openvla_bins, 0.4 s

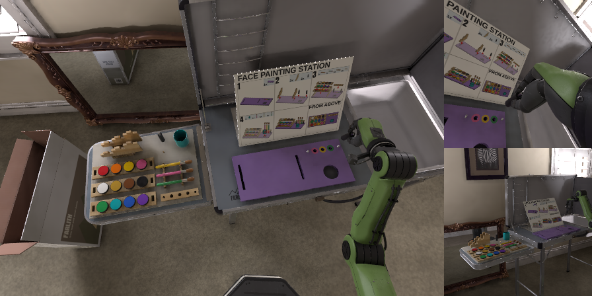R 418 -41 782, 2 12 99, 17 -98 11, 5, tips 15 34 124, 16 62 125, 6 45 63, -10 43 56. Base. Camera 1691, -2 -41 -91

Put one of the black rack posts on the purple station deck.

148 125 181 91 130 132 0 128 128 128 128 128 128 128 128 128 128 128 128 128 128 128
